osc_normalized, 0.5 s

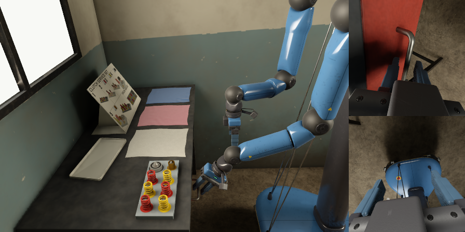R 390 10 830, 0 0 -100, 0 -100 0, 94. L 554 212 715, 64 0 -77, -77 0 -64, 31. Base. Camera 510 1079 1545, 12 -87 -48, -99 -8 -9

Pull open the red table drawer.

[0.000, 0.000, 0.000, 0.000, 0.000, 0.000, -1.00, 0.032, 0.000, -0.034, 0.000, 0.000, 0.000, 0.34, 0.000, 0.000, 0.000]
